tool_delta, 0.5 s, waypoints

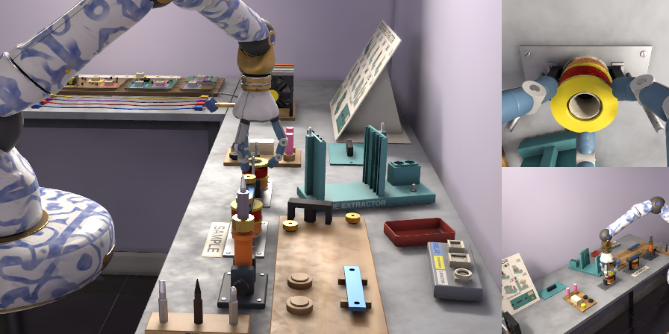R 8 451 1401, -1 100 -1, 56 1 83, 50, tips 0 -34 146, 28 16 146, -28 16 146. Camera 525, 0 31 95, 100 0 0

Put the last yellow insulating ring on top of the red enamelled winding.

R500500506500500500512t500494500i507503500m493504500
